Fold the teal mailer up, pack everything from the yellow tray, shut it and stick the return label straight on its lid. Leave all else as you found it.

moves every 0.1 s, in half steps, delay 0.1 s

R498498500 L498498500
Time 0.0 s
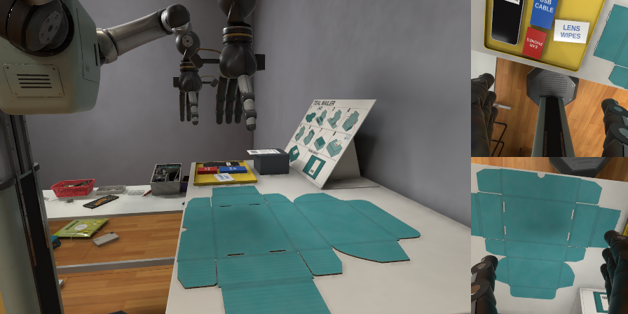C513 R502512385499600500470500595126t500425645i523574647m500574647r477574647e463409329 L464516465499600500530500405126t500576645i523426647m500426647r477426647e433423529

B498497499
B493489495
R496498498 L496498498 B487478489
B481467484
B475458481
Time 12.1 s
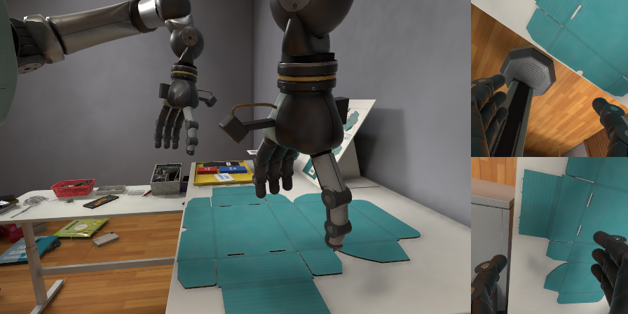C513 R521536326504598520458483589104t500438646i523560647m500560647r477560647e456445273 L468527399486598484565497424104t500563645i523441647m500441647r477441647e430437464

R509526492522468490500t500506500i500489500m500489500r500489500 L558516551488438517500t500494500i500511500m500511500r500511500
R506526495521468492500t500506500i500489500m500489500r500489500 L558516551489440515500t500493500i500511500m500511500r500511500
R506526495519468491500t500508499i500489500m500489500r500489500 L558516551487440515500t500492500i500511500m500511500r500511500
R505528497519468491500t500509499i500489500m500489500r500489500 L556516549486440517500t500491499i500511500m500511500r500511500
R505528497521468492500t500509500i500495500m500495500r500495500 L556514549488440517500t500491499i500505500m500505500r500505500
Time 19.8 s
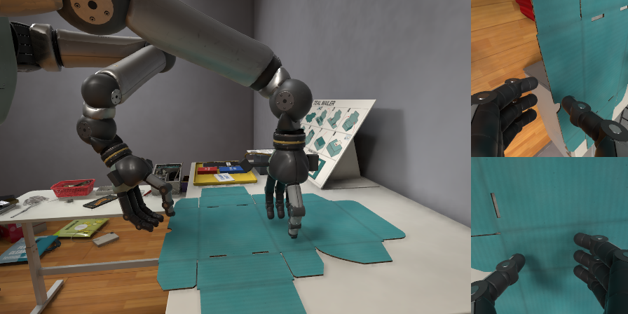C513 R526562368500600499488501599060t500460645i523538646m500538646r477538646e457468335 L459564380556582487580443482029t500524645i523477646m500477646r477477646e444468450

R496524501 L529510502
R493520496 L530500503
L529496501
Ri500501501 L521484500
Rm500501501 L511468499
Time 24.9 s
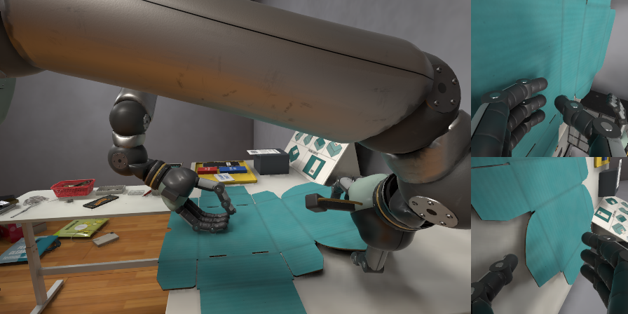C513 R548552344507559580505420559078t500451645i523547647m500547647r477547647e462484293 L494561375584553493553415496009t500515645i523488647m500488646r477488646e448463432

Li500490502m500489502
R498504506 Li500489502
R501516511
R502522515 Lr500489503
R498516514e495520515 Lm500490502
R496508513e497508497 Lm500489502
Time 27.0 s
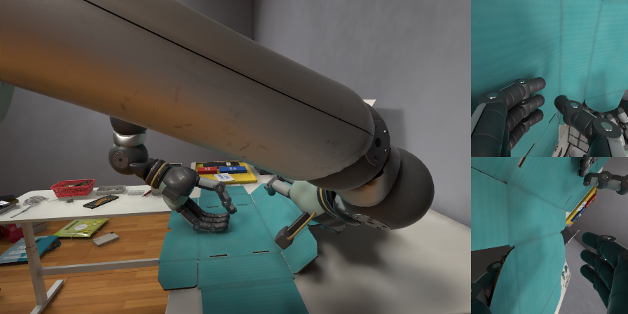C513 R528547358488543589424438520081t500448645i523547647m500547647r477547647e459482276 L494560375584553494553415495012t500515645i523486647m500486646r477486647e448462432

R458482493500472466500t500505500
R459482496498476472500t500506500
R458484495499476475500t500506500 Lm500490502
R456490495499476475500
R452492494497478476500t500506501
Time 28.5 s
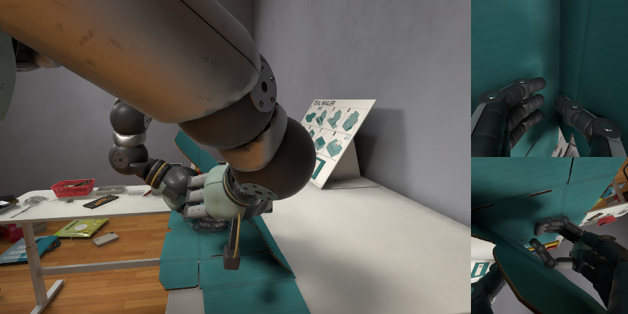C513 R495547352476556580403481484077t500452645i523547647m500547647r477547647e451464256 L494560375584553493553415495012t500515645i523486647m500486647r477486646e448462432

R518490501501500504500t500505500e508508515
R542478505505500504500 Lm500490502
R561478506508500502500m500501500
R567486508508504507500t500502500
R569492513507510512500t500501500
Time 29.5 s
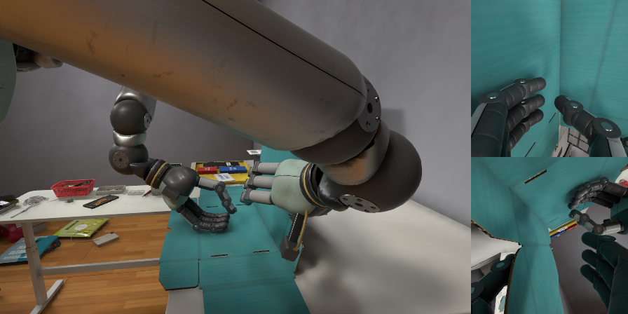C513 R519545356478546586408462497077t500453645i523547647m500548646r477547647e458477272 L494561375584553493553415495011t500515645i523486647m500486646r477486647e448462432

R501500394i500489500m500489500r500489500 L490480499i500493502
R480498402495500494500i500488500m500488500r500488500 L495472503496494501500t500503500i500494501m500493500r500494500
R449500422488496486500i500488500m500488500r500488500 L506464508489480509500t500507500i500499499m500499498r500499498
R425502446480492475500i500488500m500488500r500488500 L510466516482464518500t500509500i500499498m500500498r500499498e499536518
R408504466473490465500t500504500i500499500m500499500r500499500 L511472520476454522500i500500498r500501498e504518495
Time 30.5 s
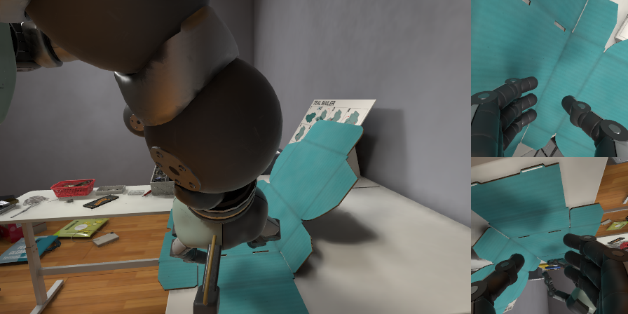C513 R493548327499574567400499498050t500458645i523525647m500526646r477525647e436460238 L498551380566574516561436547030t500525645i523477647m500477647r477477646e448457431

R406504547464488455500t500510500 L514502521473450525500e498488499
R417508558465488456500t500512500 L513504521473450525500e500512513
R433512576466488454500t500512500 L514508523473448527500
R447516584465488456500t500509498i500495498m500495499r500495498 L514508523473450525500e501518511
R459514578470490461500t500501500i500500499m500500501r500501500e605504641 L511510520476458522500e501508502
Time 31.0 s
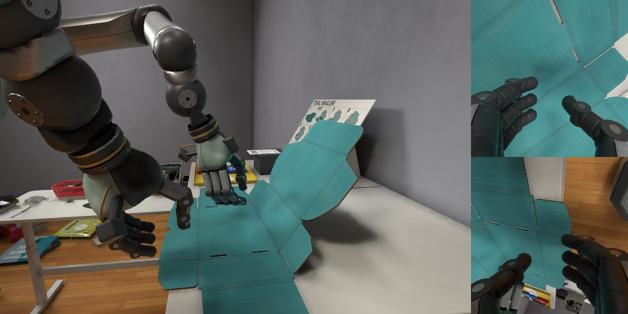C513 R471550340527587542409538481035t500470645i523523647m500523646r477523647e439456242 L501552386536591520540465585030t500525645i523477647m500477647r477477646e448454431

R464514575474492463500t500501500i500501500r500501500e595528661 L509508519480460519500e502508501
R468522572480494471500t500504499i500500501m500499500r500499500e578532675 L507506517479458521500e501504498
R469534572486496479500t500513496i500494499m500494498r500494498e557528676 L509510517474454523500e500510500
R479542554491498487500t500501501i500501501m500501500r500501501e532532629 L509514517475456521500
R491542531r500503501e512538558 L504522514480462517500
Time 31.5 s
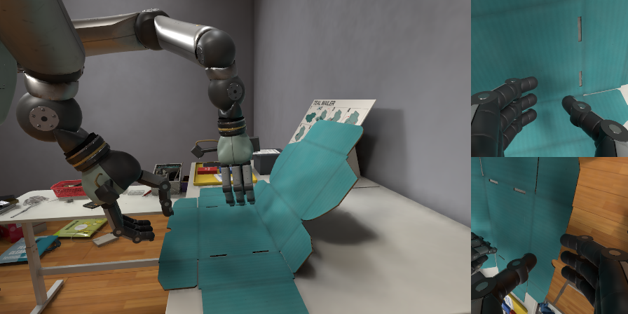C513 R462556359549583527426556464025t500477643i523521646m500520646r477520646e462460285 L504555390510599509506491599030t500525645i523477647m500477647r477477646e448456432

R497530510t500495502i500504501e504528514 L499518504488476511500
R496512499e500510500
R497500497t500499500 L497498497
hold
hold
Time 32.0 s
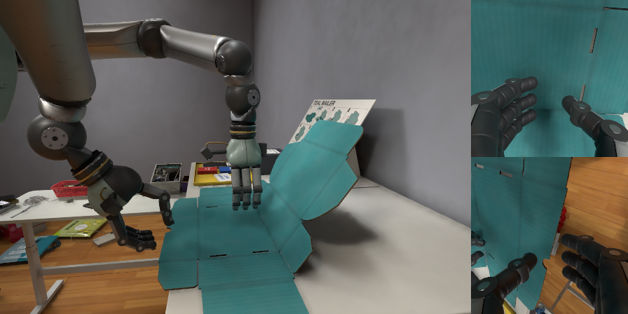C513 R461562363551582526427557463030t500475645i523523647m500523647r477523647e464465294 L505559392500600500487500599030t500525645i523477647m500477647r477477646e448460433

hold
hold
R500500500 L498500501
hold
hold
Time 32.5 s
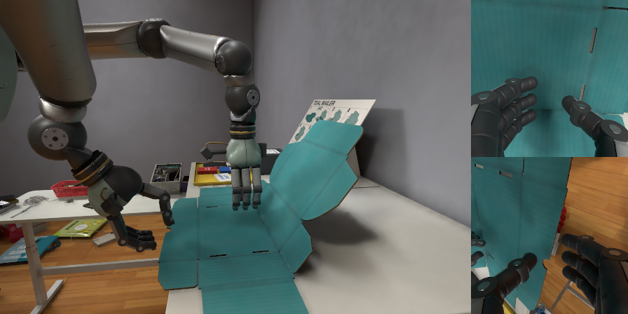C513 R461562363551582526427557463030t500475645i523523647m500523647r477523647e464465293 L505559392500600500488500599030t500525645i523477647m500477647r477477646e448460433

R498516499500498500500 L499514504500498500500
R501530496 L498530508
R513526498500498500500 L498534506500498500500
R526510504 L499524502
R530500505 L498516501
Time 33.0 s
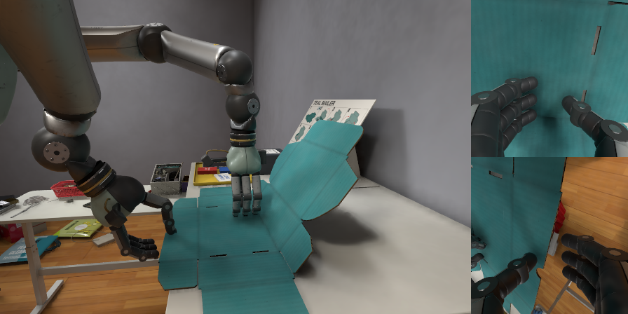C513 R463567363551582526428557462030t500475645i523523647m500523647r477523647e463469290 L505564393500600500486500599030t500525645i523477647m500477647r477477646e448464433

R530496505 L498516501
R520484504
R505470504 Lt500499500
R499462502
R502456501 Li500498500
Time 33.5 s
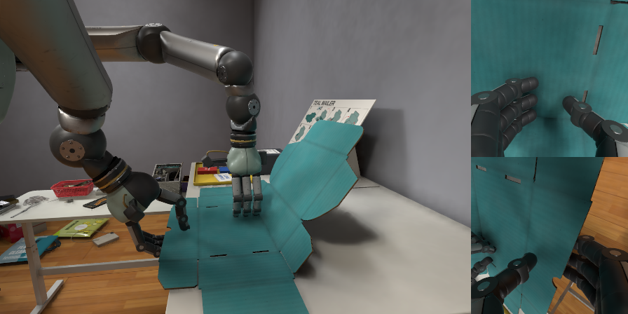C513 R469565364551582526428557462030t500475645i523524647m500523647r477523647e463467286 L505564393500600500486500599030t500525645i523478646m500478646r477477646e448464432

R510454503i500498499e496458499 Li500498501
R518452503e495458494
R528458504501500498500i500494498m500498499 Li500497501
R536466505501500496500m500497499 Lt500496499i500500501m500501500r500501500
R542474507502500492500i500490497m500496499 Lt500493498i500502500m500503499r500503499
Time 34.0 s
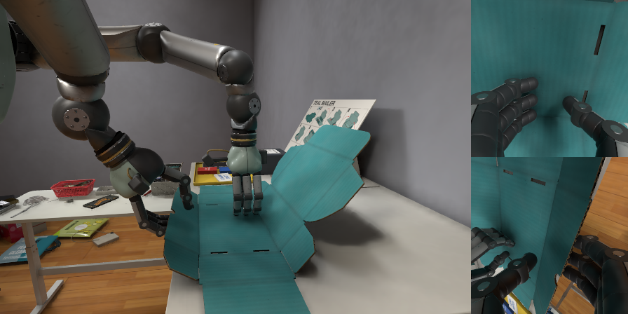C513 R472554364551582527428558462032t500475645i523529648m500526647r477523647e462458284 L505563393500600500486500599030t500525645i523478645m500478646r477477646e448464432

R544482507503500490500i500489497m500496499
R546492508505500489500i500487497m500496499
R543500509505500489500i500487497 Lr500501500
R541510508502500494500i500486497m500499500
R539518510499498502500i500487497m500501500 Lt500499501i500500501m500500501
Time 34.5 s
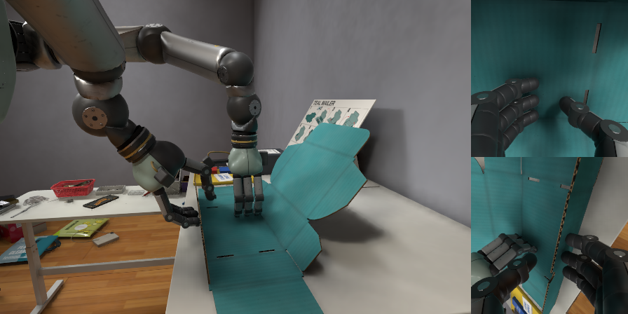C513 R483551365557577529432564464028t500475645i523527647m500522646r477523647e461459279 L506564392500600500486500599022t500520643i523479645m500480645r477480645e448464432

R533522508498498508500i500489498e505506506 Lt500500501m500498501r500499501
R527526508495500511500e504502516 Lt500501501r500498501
R521524506495500511500e504508514 Lt500502501i500499501
R515520505495500509500i500497500 Lt500503501m500497501
R507514504i500499501 Lr500497501
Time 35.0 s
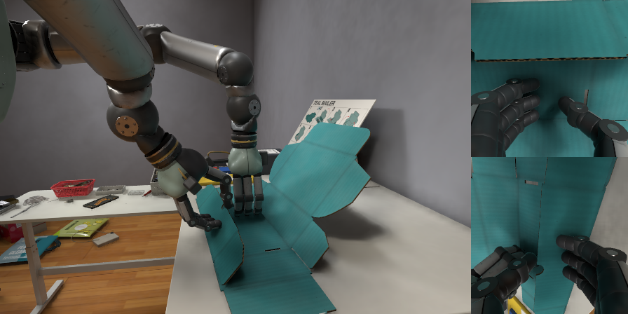C513 R491556367552581527428558462029t500475645i523517644m500522646r477523647e461460281 L505564393501600500486500599021t500520643i523479645m500481645r477481645e448464432

Ri500502502
R492496500503498497500i500504503 Lt500503501i500498501
R482480499505498489500i500506503
R468474496509498484500i500507503
R458474495509498484500i500507502
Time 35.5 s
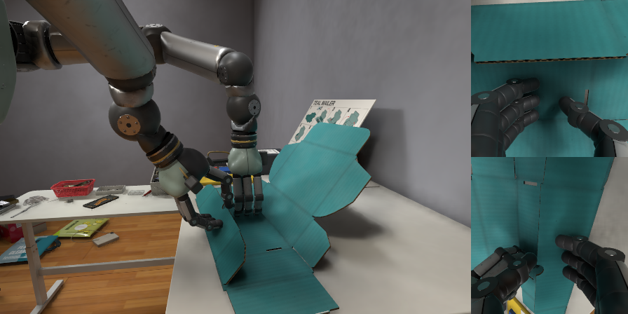C513 R491555366553580527429559462029t500475645i523517646m500522646r477523647e461460281 L505564393500600500486500599022t500520643i523480645m500481645r477480645e448464432

R456482495504500493500i500505501
R455490497499500504500
R457498497495500509500i500501500 Lt500504501
R459504496493500510500i500499499
R459512496495500509500
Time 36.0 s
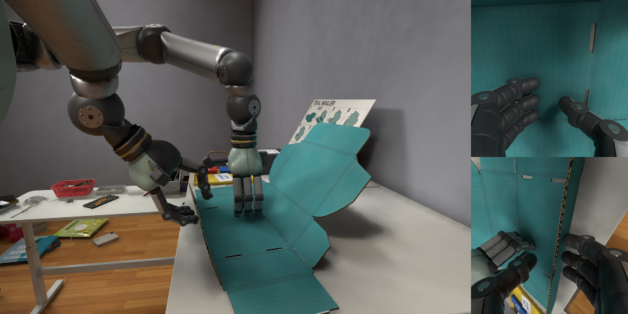C513 R479550365556578529431563463029t500475645i523525647m500522646r477523647e461458280 L505564393501600500486500599022t500520643i523480645m500481645r477480645e448464432

R461512492495500509500t500498500i500501499m500502500r500502500e504496516 L491512501
R470486461498502508500t500497500i500502500m500503500e491478474 L491502501
R481456431503506509500t500498500 L491490501
R492452410511516520500t500496500i500504500m500505500r500504500 L492478500
R502464404517524532500t500498500i500502500m500502500r500502500 L494466500499504498500t500501501i500499501
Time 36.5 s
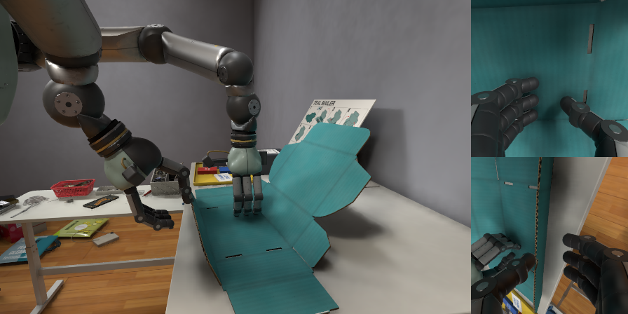C513 R471548357549583527426556464034t500473645i523525647m500525646r477525647e459454275 L505564393500600500486500599026t500523644i523478646m500479646r477479646e448464433

R516486407520526537500t500495500i500504500m500505500r500505500 L486444517490520493500t500501501m500498501r500499501
R528502410519528539500t500498500i500501500m500501500r500501500 L475428540479536485500t500502500i500498500m500497500r500498500
R533510414519528539500t500496500i500504500m500504500r500504500e424524408 L469436568474544482500t500506500i500495500m500494500r500494500
R537510421520528537500t500499500i500502500m500501500r500501500e435516432 L465460586474546484500t500502500i500498500m500498500r500498500
R555512431520528537500t500495500i500505500m500505500r500505500 L469484595474546484500t500504500i500496500m500496500r500496500
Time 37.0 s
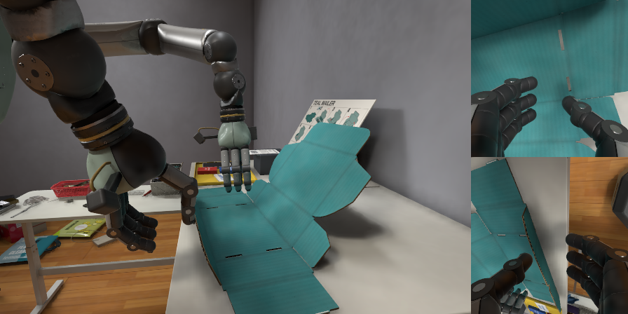C513 R476545332527591532405531493042t500469645i523529647m500529646r477529647e438457240 L501550400508599487509512599032t500526644i523476646m500475646r477476647e440455456

R573514445521528540500t500494500i500506500m500506500r500506500 L473502596474546482500i500498500m500498500r500498500e420512609
R589516469521528540500i500505500m500505500 L483514597474546482500t500506500i500495500m500495500r500495500
R601516491520528537500 L499518592474548482500t500502500i500498500m500499500r500498500
R606516503520528537500 L524526570476546484500t500504500i500496500m500496500r500496500
R606518508520528537500 L544532549477540485500t500506500i500494500m500494500r500494500
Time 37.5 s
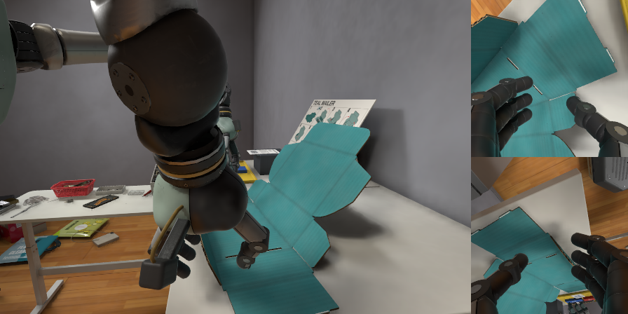C513 R496549320504589545402494521053t500464645i523535647m500535646r477535647e438461240 L496550424512590459553529580042t500531645i523471647m500471646r477471647e421458483

R601522512516522530500 L546528529481532486500
R589522517511516520500 L534520519486524490500
R564518517506510508500 L516506509494514494500
R541514515
R519506508
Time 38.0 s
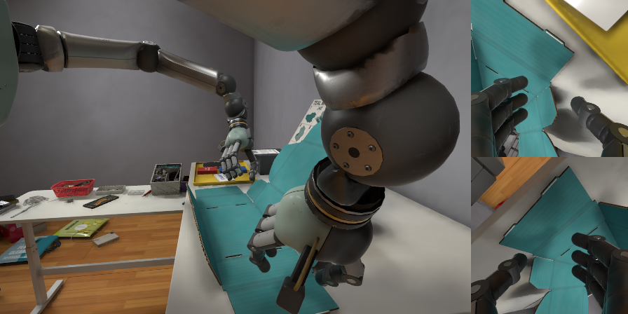C513 R520555324492582556412467535054t500463645i523535647m500535646r477536647e455468263 L506556432507582443574533558053t500536645i523465647m500465646r477465647e426465478

L496498499
hold
hold
hold
hold
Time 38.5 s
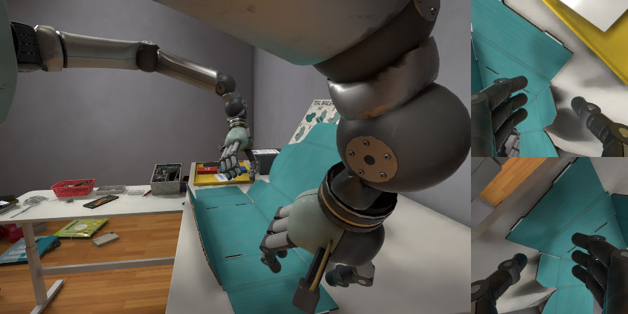C513 R524556326493582557412468536054t500463645i523535647m500535646r477536647e457469267 L506556433508582443575533558054t500536645i523465647m500465646r477465647e426465478

R496498499
hold
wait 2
R504510501499494502500 L485510500500492500500
R511522505499486502500 L473522500500486500500
R514524510500484500500 L470526503500484500500
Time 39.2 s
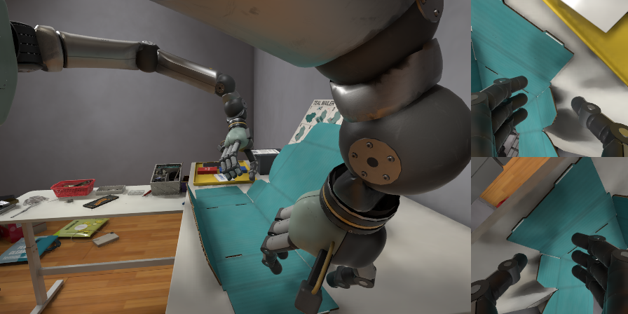C513 R525557325491582556412467534054t500463645i523535647m500535646r477536647e458469269 L505557432509582443573533559054t500536645i523465647m500465646r477465647e425465479

R512522510501486498500 L472524502500486500500
R503518503499492498500 L479520500500490500500
R494514498 L489512496
R475510492500502500500 L480512496500502500500
R455510488499506502500 L472512496499506502500t500502501
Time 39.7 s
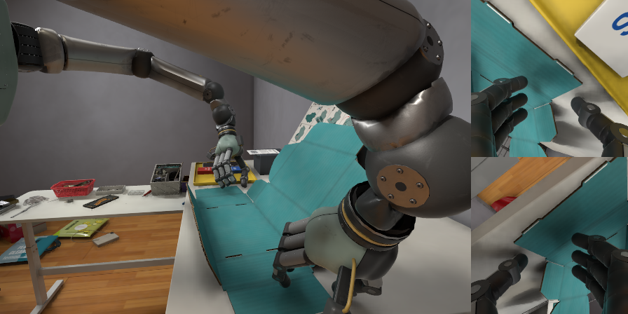C513 R528562327486582555409468525054t500464645i523535647m500535646r477536647e461473281 L500562433515582445567532567053t500536644i523465647m500465646r477465647e419469485

R446508485499506504500 L468510494499506504500
R443508487499506504500 L466510494501506504500
R443508489499506504500t500498501 L466512494501506504500
R443508489501506504500 L466512494498506506500
R443508487501508504500t500498501 L464512493498508506500e500498500
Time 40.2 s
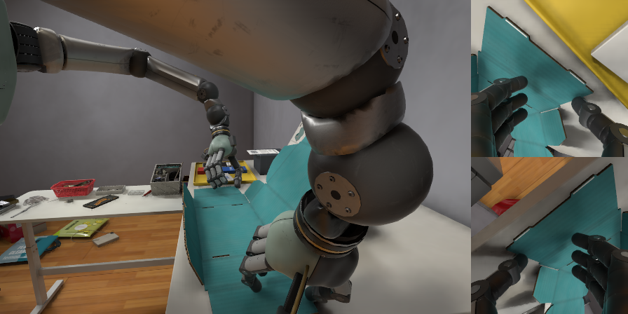C513 R517562325490583555409469529054t500464644i523535647m500535646r477536647e454472262 L494562432514582445571531564054t500537645i523465647m500465646r477465647e415468488

R443508487499508504500 L464512493498508506500t500502501e500498500
R443508489499506504500 L464512495498506506500e496500501
R442508491501506504500 L464512495498506506500
R442508491501506504500 L464512495500506506500
R447506490500506506500 L466510494500506506500t500501501
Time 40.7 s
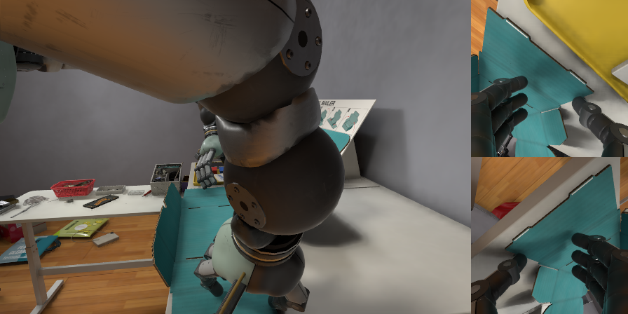C513 R503562322494582556411470534055t500462645i523535647m500535646r477536647e445472247 L487561430511582443575531559055t500538645i523465647m500465646r477465647e412467490

R469492493 L480496496
R492478498501502504500t500497500i500502500m500502500r500502500 L496478499500500506500i500502500m500502500r500502500
R506474508507502504500t500497500i500503500m500503500r500503500e503490505 L497454495506488508500t500499500i500505500m500505500r500505500
R506484514513502504500t500499500i500502500m500502500r500502500 L483442488514476510500t500499499i500508500m500508500r500509500
R502490515515502505500t500497500i500504500m500504500r500504500 L473448471517468514500i500510500m500511500r500511500
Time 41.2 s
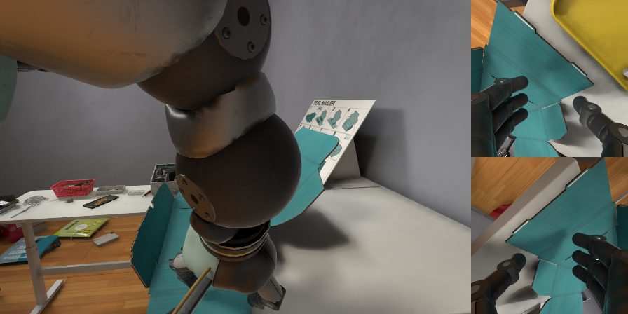C513 R498559322493581558413466537058t500461645i523537647m500536646r477537647e441471242 L483557429508584446573532560054t500539646i523467647m500466646r477467647e410464491

R502492513515502505500t500499500i500502500m500502500r500502500 L477460453517468514500t500491498i500503499m500503499r500503499
R506494514518502503500t500495500i500505500m500505500r500505500 L483474440517468512500t500498500i500501500m500501500r500501500
R507498512518504503500 L488486436517468512500t500496500i500502500m500501500r500502500
R509496513517504505500 L491496433517468514500t500495500i500504500m500504500e558476453
R509496513515502505500 L493502433517468514500t500496500m500504500r500503500e569480438
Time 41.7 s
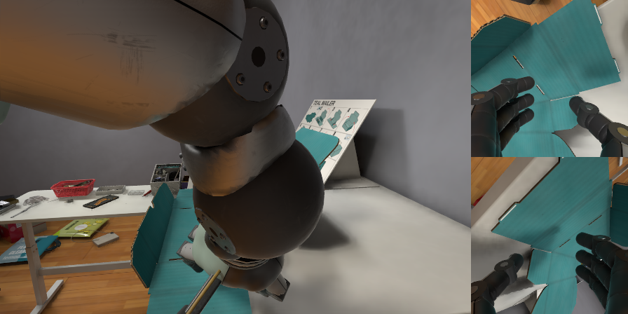C513 R499557326491571570416458533066t500457645i523541647m500541646r477542647e441475243 L478548417512592463548527584043t500534645i523473646m500473646r477474647e413458489

R509496513516502503500 L495506434519468512500t500496500i500502500
R509496513516502503500 L498508432517468512500t500496500
R509496511516502503500 L499510435517468512500t500496500
R507498511513502504500 L499512435517468514500t500496500
R506498508511502504500 L500518439517468514500t500496500i500502500m500502500r500503500
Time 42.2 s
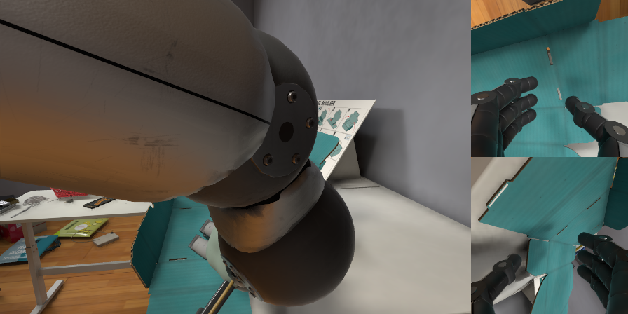C513 R502557330490560580418450528069t500456645i523542647m500542646r477543647e441479244 L478550400509598482518516597033t500528645i523477646m500477646r477477647e431455470

R506498508512502502500 L499526448517470512500t500487496i500508498m500507498r500508498
R503496509510502501500 L498536466516472509500t500499500i500500501m500499500r500499500e541512414
R501498509508500502500 L498540487514476509500t500501501i500498501r500498501e527516439
R500496506506500502500 L498526499509486505500i500496501m500496501r500496501
hold
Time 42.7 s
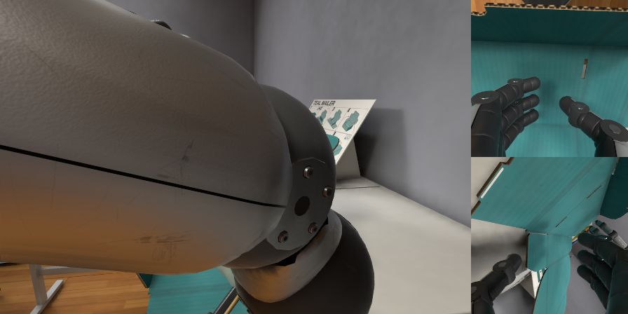C513 R504556332490551585420445523069t500456645i523542647m500542646r477543647e442483246 L478558389501600499490501600026t500522644i523479647m500479646r477479646e444457449

hold
L495498503498500499500
R498498501
hold
hold
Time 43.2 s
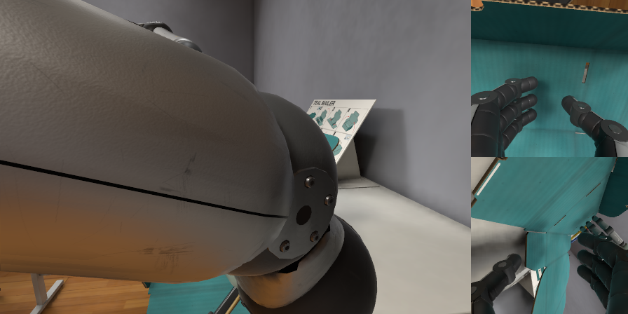C513 R504556332490550586420444523069t500456645i523542647m500542646r477543647e442484246 L478559389500600500488500599029t500524645i523477647m500477646r477477647e444458448

hold
R497498503
R498498506
hold
hold
hold
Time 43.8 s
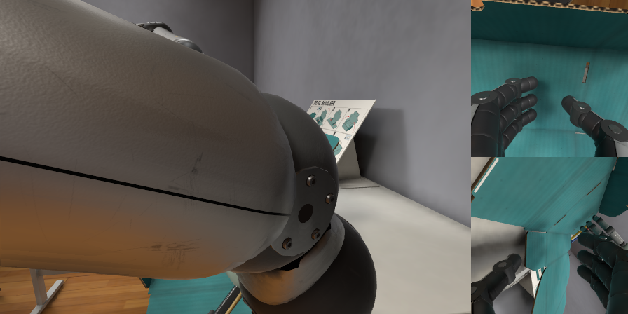C513 R504556333490550586420444523069t500456645i523542647m500542646r477543647e442484246 L478560389500600500488500599029t500524645i523477647m500477646r477477647e444458448

R501502511 L505512504
R506506523 L513526504
R508508530 L509530505
R506506527 L501526502
R498500514 L498516501
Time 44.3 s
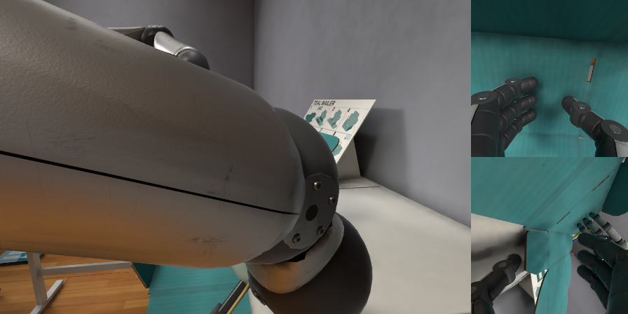C513 R506558336489550586420444523069t500456645i523542647m500542646r477543647e444485249 L480564389500600500488500599029t500524645i523477646m500477646r477477647e445461447

R485494502
R470486495
R458478495 L497516503
R453470502 L497516503500500500500i500499501m500499501
R455464516 Lr500499501
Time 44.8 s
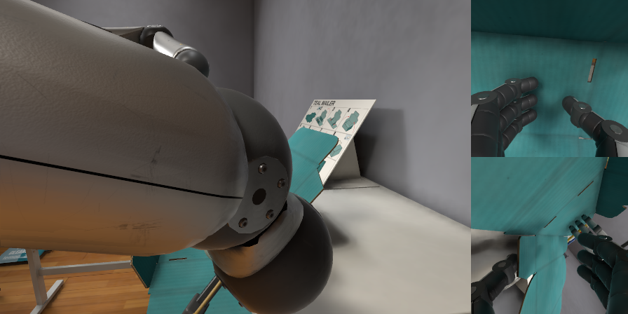C513 R499554337490550586420445523070t500455645i523542647m500542646r477543647e441484245 L480564389500600500488500599030t500525645i523478646m500478646r477478646e445461446

R461466530e488484484
R467472540t500502500e495490494 Lr500498501
R473478548 Lt500499501
R480486552 Li500498501
R489494557t500502499 Lm500498501
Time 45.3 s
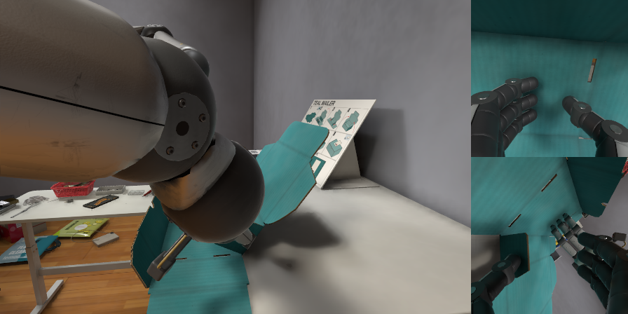C513 R490547346490550586420444523070t500454645i523542647m500542646r477543647e437482240 L480564389500600500488500599029t500525645i523478646m500478646r477478646e445461446

R498502556
R506510550501498498500 Lr500498501
R510516543499498496500 Li500498502
R510520536500502487500t500501500
R510524528501506482500 Lm500498501
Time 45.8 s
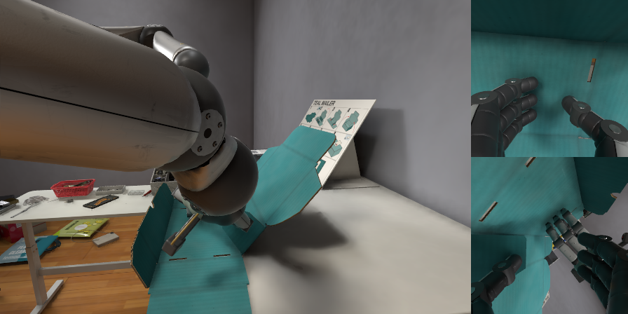C513 R491549359490551586419447523068t500456644i523542647m500542646r477543647e442485247 L480564389500600500488500599029t500525645i523477646m500477646r477477647e445461446

R508522523501512482500 Lr500497500
R509518519500516485500t500500501
R505510512500512492500t500499501
R501500502501502498500 Li500497501
R492482485500490515500 Lr500501500
